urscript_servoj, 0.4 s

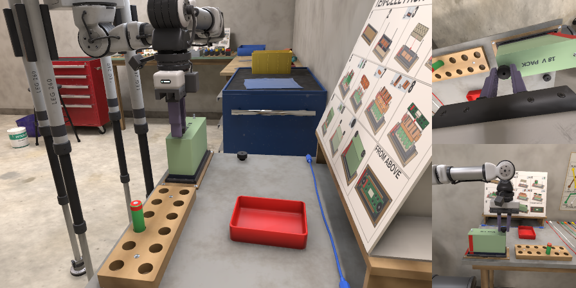R joints -43 94 85 97 85 95 84, 762 -56 126, 0 0 -100, -66 75 0, 24. Torso joints 667. Camera 1273 -373 327, -72 59 -37, 64 77 -3
servoj([-0.7454, 1.6458, 1.4779, 1.6999, 1.4877, 1.6527, 1.4588])
rq_move(199)
set_torso([0.667])

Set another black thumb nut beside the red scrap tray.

servoj([-0.7457, 1.6799, 1.5082, 1.6967, 1.4569, 1.6218, 0.4997])
rq_move(206)
